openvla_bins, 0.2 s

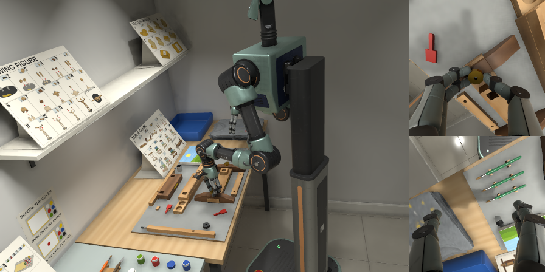R 208 -57 2006, 15 89 42, -63 42 -65, 126, tips 0 -75 146, 12 74 147, -12 74 147. L 41 265 1614, 15 89 43, -55 -29 79, 20, tips 0 19 144, 12 -19 146, -12 -18 146. Base. Camera 992, -15 -89 -42

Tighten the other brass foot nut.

128 128 128 128 128 128 255 128 128 128 128 128 128 128 128 128 128 128 128 128 128 128 7 128 127 127 128 130 127 128 130 127 128 128 128
